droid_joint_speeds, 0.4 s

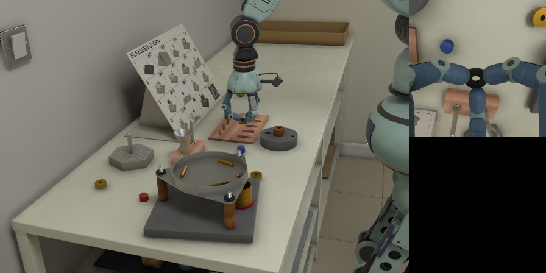R joints -20 31 112 -2 32 -50, 433 160 127, 0 1 -100, 31 95 1, 17, tips 0 -18 132, 14 7 132, -15 8 132. Torso joints 318. Base. Camera 88 1356 647, 33 -85 -41, -94 -34 -5

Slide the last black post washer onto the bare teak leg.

[-0.47, 0.10, -0.28, -0.08, 0.20, 0.56, 0.98, 0.000, 0.000, 0.000, 0.003, 0.000, 0.001, -0.002, -0.002, 0.002, 0.000, 0.000, 0.000, 0.000]
